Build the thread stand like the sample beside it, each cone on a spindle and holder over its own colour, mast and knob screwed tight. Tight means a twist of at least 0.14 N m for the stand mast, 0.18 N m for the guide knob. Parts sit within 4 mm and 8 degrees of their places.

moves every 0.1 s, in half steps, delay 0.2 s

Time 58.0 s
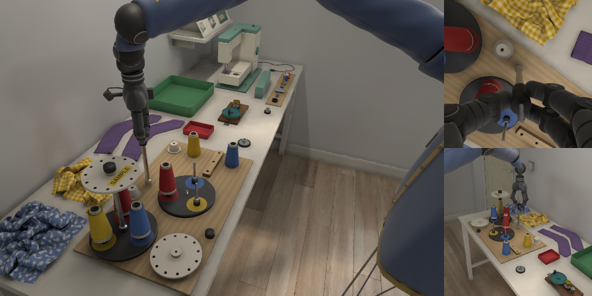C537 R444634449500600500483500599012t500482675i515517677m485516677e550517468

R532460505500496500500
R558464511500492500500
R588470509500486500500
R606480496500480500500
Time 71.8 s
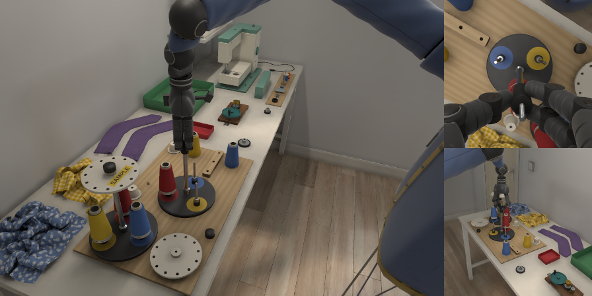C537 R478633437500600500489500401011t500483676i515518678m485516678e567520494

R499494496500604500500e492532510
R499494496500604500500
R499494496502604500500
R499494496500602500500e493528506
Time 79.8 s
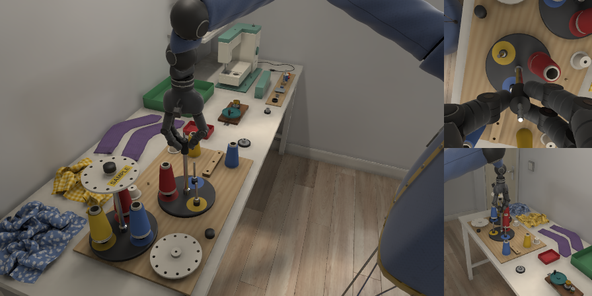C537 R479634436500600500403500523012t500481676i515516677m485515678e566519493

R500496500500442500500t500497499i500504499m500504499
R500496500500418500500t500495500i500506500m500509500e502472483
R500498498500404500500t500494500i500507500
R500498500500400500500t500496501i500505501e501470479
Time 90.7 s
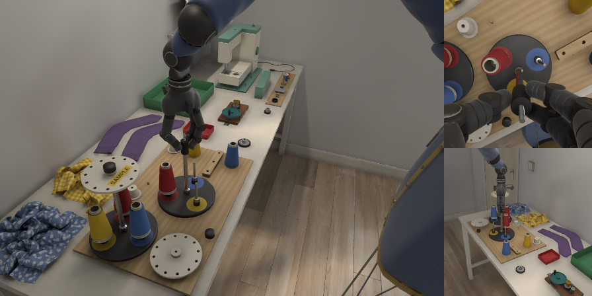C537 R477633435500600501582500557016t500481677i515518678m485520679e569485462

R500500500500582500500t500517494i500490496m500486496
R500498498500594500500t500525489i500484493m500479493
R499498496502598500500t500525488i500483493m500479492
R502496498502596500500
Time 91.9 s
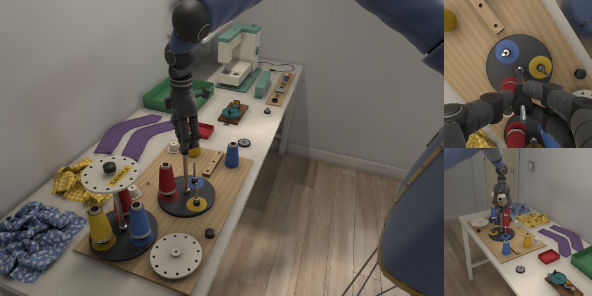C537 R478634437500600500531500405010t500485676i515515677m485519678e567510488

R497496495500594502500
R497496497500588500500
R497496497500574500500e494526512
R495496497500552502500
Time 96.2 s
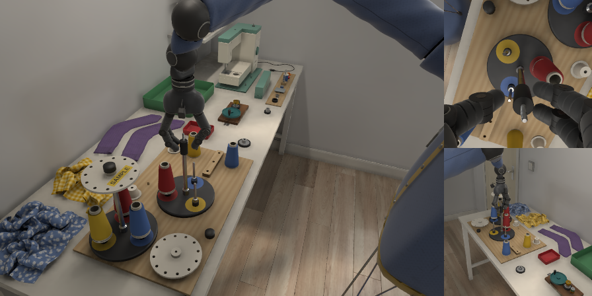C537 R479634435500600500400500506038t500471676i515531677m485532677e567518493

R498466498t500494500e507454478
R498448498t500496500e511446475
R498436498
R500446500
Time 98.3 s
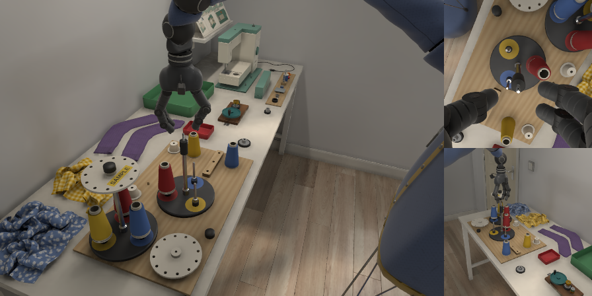C537 R477617436499600500400499490047t500464676i515534678m485534678e571504488

R459518507502402508500
R460518505502402508500e489492478
R464522504504402509500e488490474
R466522502507400511500e488490474
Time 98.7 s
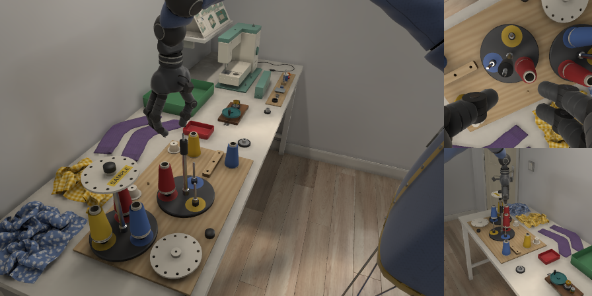C537 R468621438495600498434495425048t500464676i515534678m485534678e569500482

R469524499507402511500e486492474
R469522499507402511500e488492474
R471524498509402510500e485494473
R471526498510402510500e485496471
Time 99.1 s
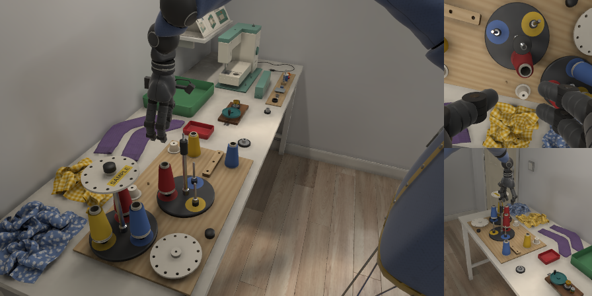C537 R461626439490599497500497400048t500464676i515534678m485534678e567496475

R471524500511402512500e485494469
R475524498510408510500e485496471
R485514499508442508500e490500484
R495504497503478503500
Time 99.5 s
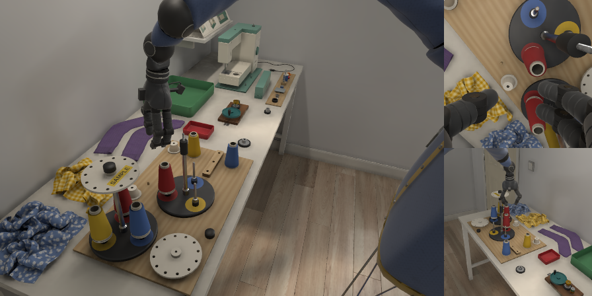C537 R455631440486599496564506423048t500464676i515534678m485534678e564494468

hold
hold
R491510498505462505500
R479524497512422509500e483502469
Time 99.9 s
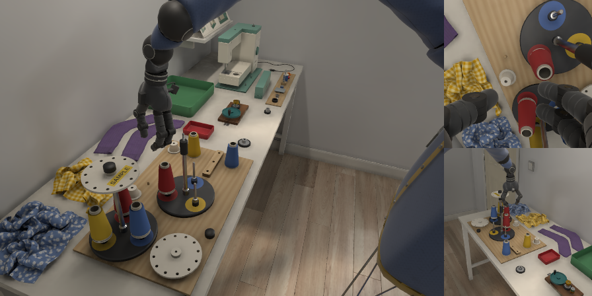C537 R454632440485599496571508430048t500464676i515534678m485534678e564494468

R474530494515404513500e476502458
R476530493517404512500e476502458
R477530497517404512500e477504460
R477532497518404514500e475510461
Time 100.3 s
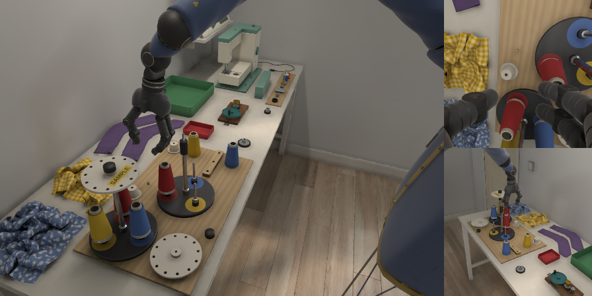C537 R449637439481598495596517476048t500464676i515534678m485534678e562493462

R477532497520404514500e476520475
R479534497522404514500e477532497
R480538494522406514500e478540513
R480540494522406515500e479542517
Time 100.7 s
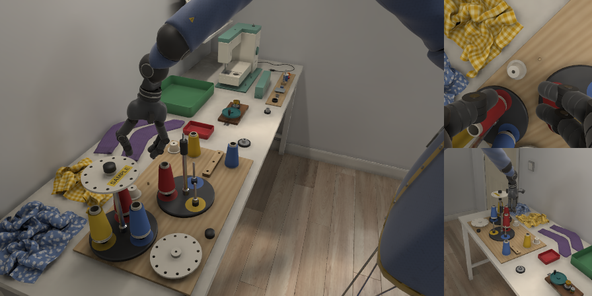C537 R444645439476597493582524553048t500464676i515534678m485534678e556496454

R482544494524406515500e479544517
R482546494526404517500e479546517
R484552491526406517500e477552518
R486552493526412515500e478554519
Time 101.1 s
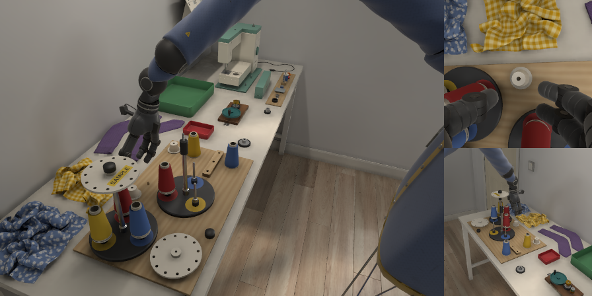C537 R440655438471595492526516595048t500464676i515534678m485534678e552503457

R492544494521428512500e484552528
R497532495516448509500e492546535
R499522496508474506500e495540532
R499516496503492503500e495534524
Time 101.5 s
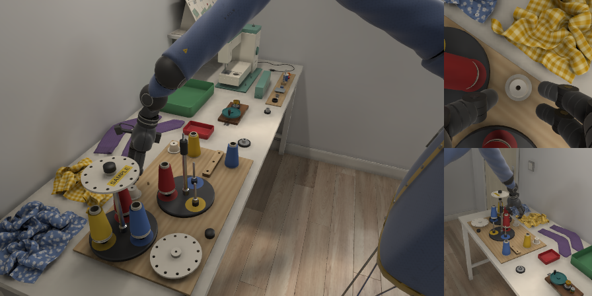C537 R437664437468594491478502597048t500464676i515534678m485534678e550510460

Re495524513
R499500496
R499498496500500500500
hold
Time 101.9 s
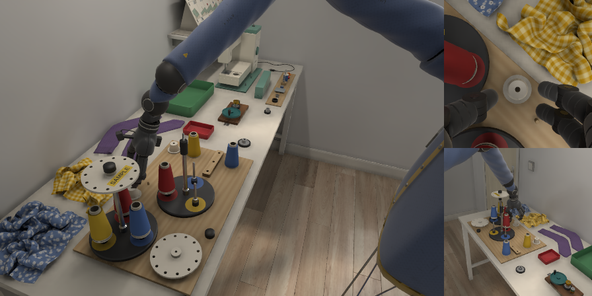C537 R437667437467594490471499596048t500464676i515534678m485534678e550515465

R502500498
R499510496e495526515
R497522495e492548528
R493532495500498500500e492562537
R492538494e491566533
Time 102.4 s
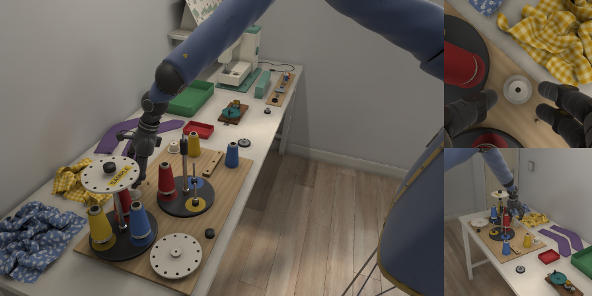C537 R437668437467594490471500596048t500464676i515534678m485534678e549517466

R492538494e491568531
R494534493t500504500i500495500m500495500e492564527
R495524497t500512500i500487500m500487500e495552522
R497516497e495542515
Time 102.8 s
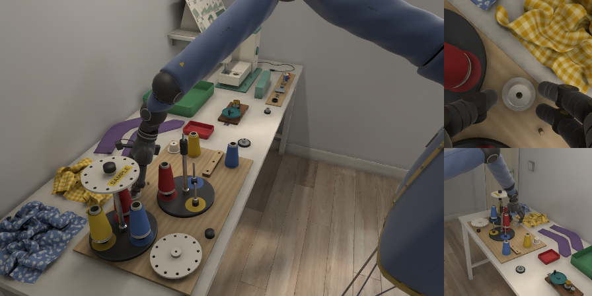C537 R435677436468594490470500595048t500464676i515534678m485534678e548532474

Rt500510500i500494500m500494500e497522507
Ri500496499m500496499
Rt500502499
Rt500506498i500494498m500492498
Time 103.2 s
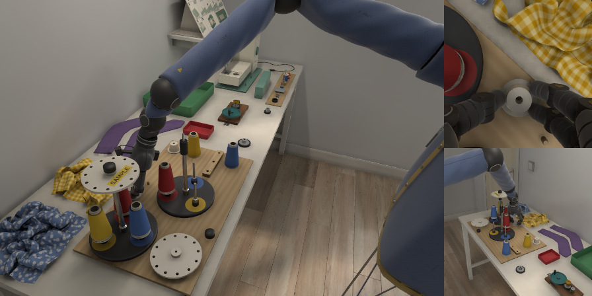C537 R434680436468594490470500595026t500474677i515523679m485524679e548536476

Rt500510496i500491497m500489497
Rt500511496
Rt500512496i500492498m500490497
Rm500490497
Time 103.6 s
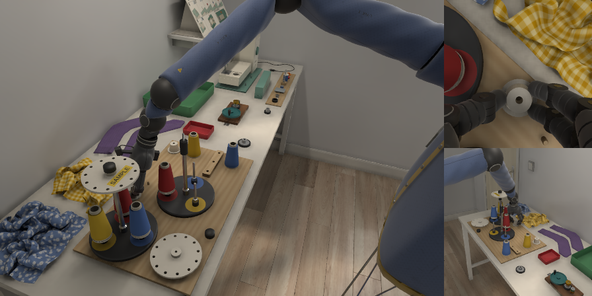C537 R434680436467594490470500595024t500475676i515521678m485523678e548536476

R500496498t500510497i500494498m500491497
R501482496500502500500t500508498i500495499m500492498e505510513
R505462493e512508524
R518436479500504500500
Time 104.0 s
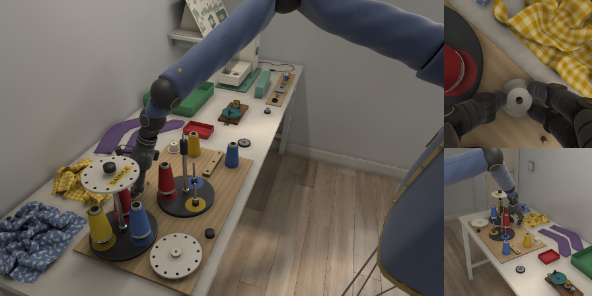C537 R434680436467594490470500595023t500476676i515520678m485523678e548536476

R531418466500508500500t500508497
R544408449500512500500
R552410441500514498500
R560416439500516498500t500509497i500494498m500491497
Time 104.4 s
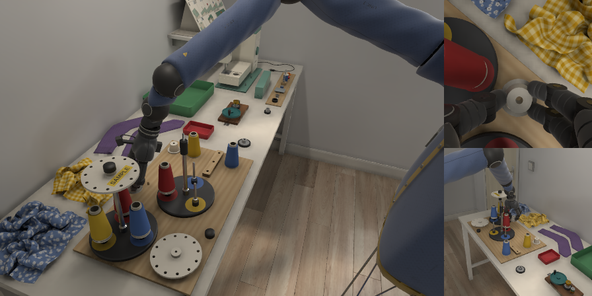C537 R439666431466594491474500597023t500476677i515521678m485523678e552530480

R568422439500520498500t500510497
R576428439502526498500
R583434442501532496500
R589448451499538496500
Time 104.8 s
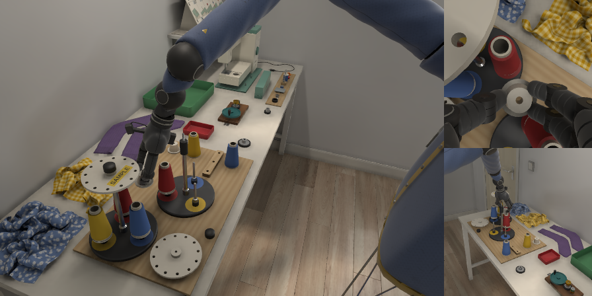C537 R452649419465594495487500599023t500476676i515520678m485523678e557516479

R595464466499542496500e518460490
R592486491500542498500
R587506513502538498500
R574530538501532496500
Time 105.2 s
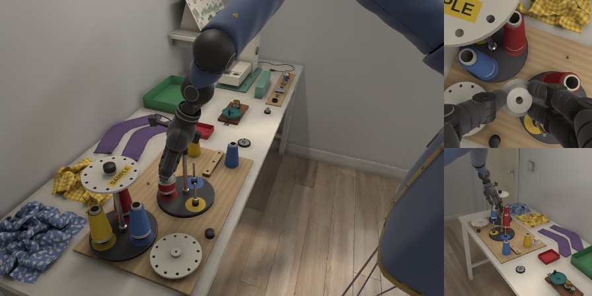C537 R470640411466594504514501599023t500476676i515520678m485523678e562505477

R562546554499526496500
R541550546500518498500
R523540530502512498500t500506498i500496499m500493498e495522515
R510528510t500507498e490516502
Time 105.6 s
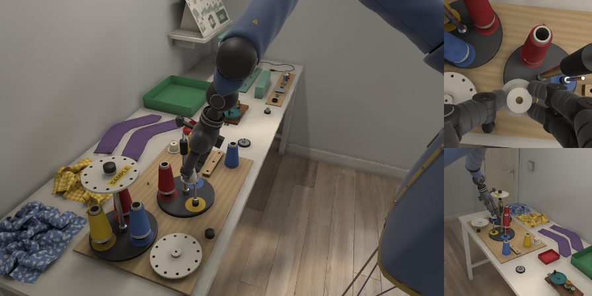C537 R485648421469594511536501593023t500476676i515520678m485523678e566507484

R502518500e492514502
Re497510503
hold
hold
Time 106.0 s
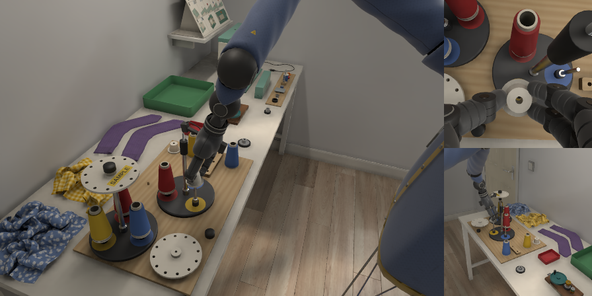C537 R487652422471595512538500592024t500475677i515521678m485523678e564509483

hold
hold
R502502498
R502504500502500502500
R502506500
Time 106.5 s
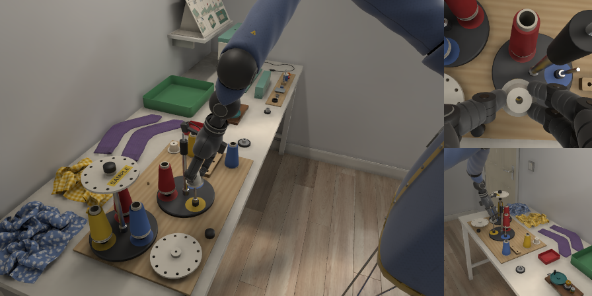C537 R487653423471595512538500592024t500475677i515521678m485523678e564509483

R502504498
R502506498
R502506498
R500506498
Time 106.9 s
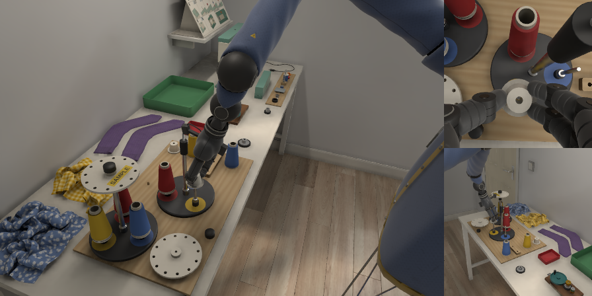C537 R487654423470594513538499592024t500475677i515521678m485523678e563510483

R500506498
hold
hold
hold
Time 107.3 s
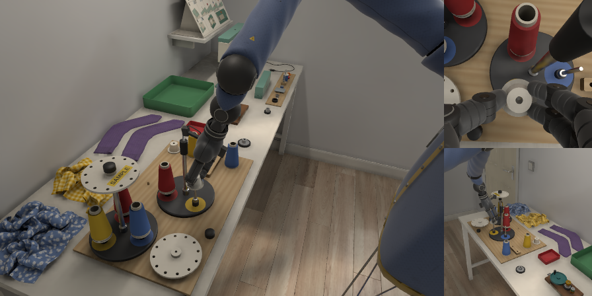C537 R487656423470594513538499592024t500475677i515521678m485523678e563511483

R501512496
R501528496
R501544496
R502550498
R502546498e481532496
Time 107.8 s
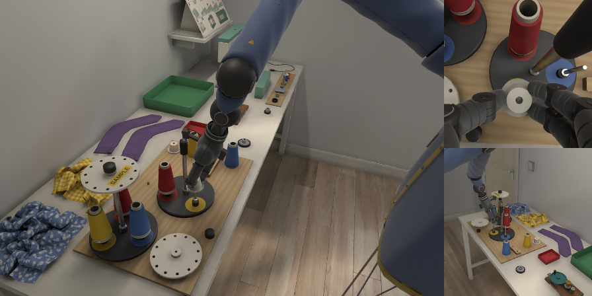C537 R487660423470595513538499592024t500475677i515521678m485523678e561515483

R502534498e485524495
R499520496e489518498
R502514498t500505498i500498499m500495498e492520500
R502506498500500498500t500502500i500499500m500498500
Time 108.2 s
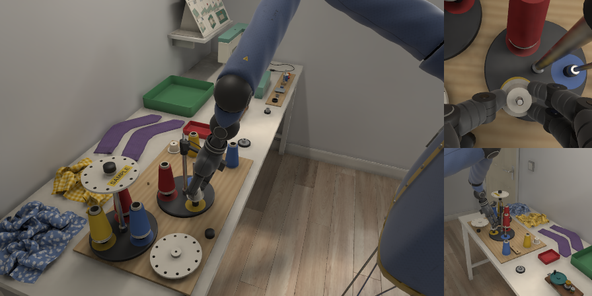C537 R487669423470594513538499592024t500475677i515521678m485523678e557520482

R502502498t500499500i500501500m500501500
Rt500498500i500502500m500502500
Rt500497500i500504500m500503500
Rt500496500i500505500m500504500
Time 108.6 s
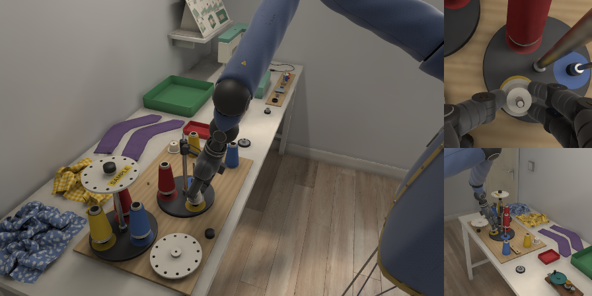C537 R487671423471595513538499592026t500474677i515522678m485524679e557521483

Rt500491500i500511500m500510500
Ri500510500
hold
hold
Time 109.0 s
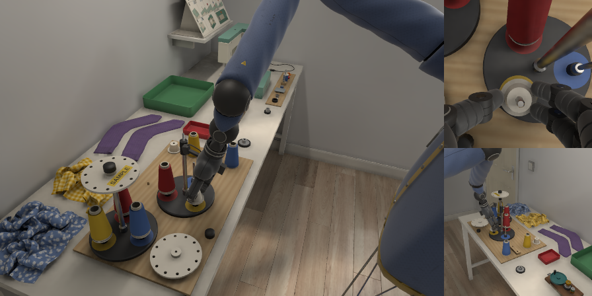C537 R487670423471595513538499592035t500470677i515527678m485528679e557521482

hold
hold
R503482497
R507464496t500497500i500504500m500503500
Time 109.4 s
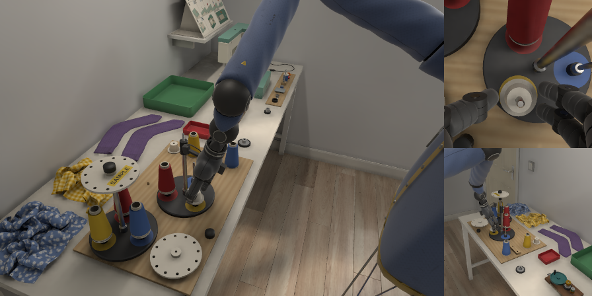C537 R487670423471595513538499592048t500464677i515534678m485535679e557521483

R511442502502500502500t500494500i500506500m500506500
R515432513503500503500
R518430541504500507500
R519438572505502511500e567458552
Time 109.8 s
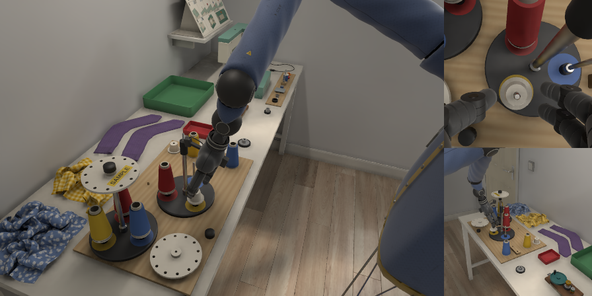C537 R489660424469594514538499592056t500460677i515539678m485539679e562514484

R518460598506502517500e574470565
R518480615509502522500
R517506619513502528500
R517522617516502533500
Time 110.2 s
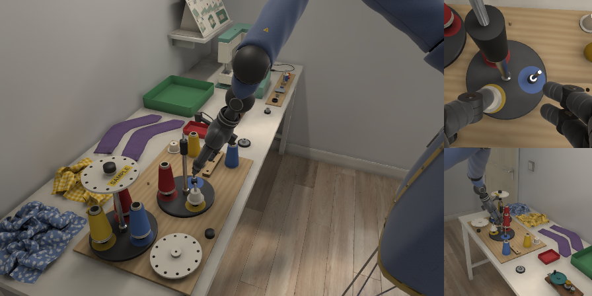C537 R492652440461590517539500592059t500459677i515540678m485540679e573507492

R518536615516502535500e553558580
R518542613516504535500e559570587
R517540611514504534500e570576589
R516536605513502528500e582580590
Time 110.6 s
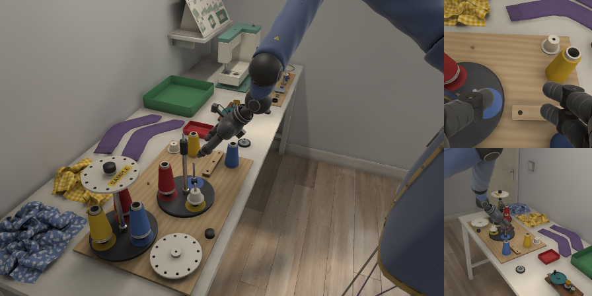C537 R495658468440575528541499591059t500459677i515540678m485540679e589517513

R505524585509502521500e582580582
R495516561507502513500e574584571
R489510531504500507500e550568548
R486508511e529552530
